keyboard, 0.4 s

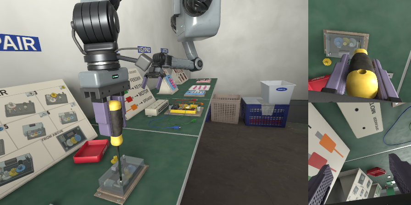R -35 159 992, -33 79 -52, 85 0 -53, 94. L -101 135 338, 0 100 0, -46 1 -89, 36. Base. Camera 320, -2 25 97, 100 7 0

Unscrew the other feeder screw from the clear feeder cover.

L> a1 q51 x36
